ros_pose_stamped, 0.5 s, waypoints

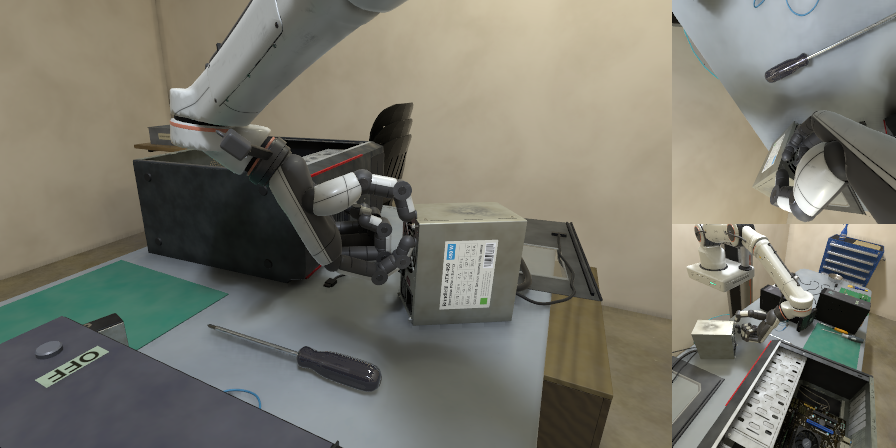R 420 464 142, 51 -86 -1, 0 1 -100, 6, tips 24 47 155, 26 87 157, 8 62 105, -14 57 94, -30 55 85. Camera -50 318 314, 82 46 -33, 49 -87 -1
pose: {position: {x: 0.4202, y: 0.4640, z: 0.1421}, orientation: {x: -0.188, y: 0.685, z: -0.679, w: 0.188}}
gripper: {position: 0.0058}
thumb: {thumb_x: 0.0242, thumb_y: 0.0470, thumb_z: 0.1545}
index: {index_x: 0.0261, index_y: 0.0866, index_z: 0.1569}
middle: {middle_x: 0.0083, middle_y: 0.0616, middle_z: 0.1049}
ring: {ring_x: -0.0139, ring_y: 0.0568, ring_z: 0.0941}
little: {little_x: -0.0299, little_y: 0.0554, little_z: 0.0846}

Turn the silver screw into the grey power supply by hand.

pose: {position: {x: 0.4203, y: 0.4640, z: 0.1413}, orientation: {x: -0.181, y: 0.684, z: -0.679, w: 0.193}}
gripper: {position: 0.0000}
thumb: {thumb_x: 0.0242, thumb_y: 0.0520, thumb_z: 0.1545}
index: {index_x: 0.0254, index_y: 0.0817, index_z: 0.1569}
middle: {middle_x: 0.0087, middle_y: 0.0617, middle_z: 0.1047}
little: {little_x: -0.0303, little_y: 0.0552, little_z: 0.0846}
